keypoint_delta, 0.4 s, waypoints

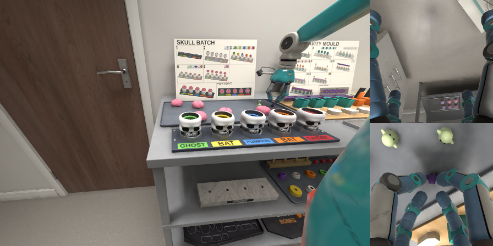R 406 172 544, -1 100 0, 98 1 19, 21, tips 0 -17 124, 17 0 123, 0 17 124, -17 0 123. L -489 -51 -96, 0 100 0, 75 0 66, 126, tips 0 73 123, 73 0 123, 0 -73 123, -73 0 123. Base. Head -41 29. Camera 214, 0 48 88, 100 0 0

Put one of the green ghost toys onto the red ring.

R501428499496501500504501502t500501500i500500501m500500500r500500500 L500500500 B500500500
